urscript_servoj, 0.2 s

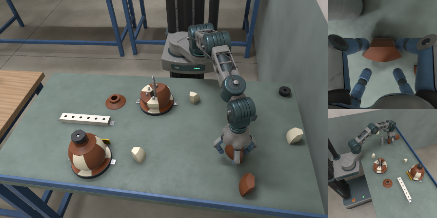R joints -42 25 58 51 -6 72 19, 674 279 894, -3 3 -100, 100 8 -3, 74, tips 0 -46 158, 47 0 157, 0 46 158, -47 0 157. Torso joints 594. Base. Camera 1253 166 1785, -65 -17 -74, -16 98 -9
servoj([-0.7340, 0.4375, 1.0094, 0.8921, -0.1103, 1.2585, 0.3231])
rq_move(138)
set_thumb([0.000, -0.046, 0.158])
set_index([0.047, 0.000, 0.157])
set_middle([0.000, 0.046, 0.158])
set_ring([-0.047, 0.000, 0.157])
set_torso([0.594])
set_base([0.000, 0.000, 0.0000])

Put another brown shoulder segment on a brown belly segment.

servoj([-0.7401, 0.4437, 1.0128, 0.9089, -0.1014, 1.2360, 0.3134])
rq_move(150)
set_thumb([0.000, -0.041, 0.158])
set_index([0.042, 0.000, 0.157])
set_middle([0.000, 0.041, 0.158])
set_ring([-0.042, 0.000, 0.157])
set_base([0.000, 0.000, -0.0002])
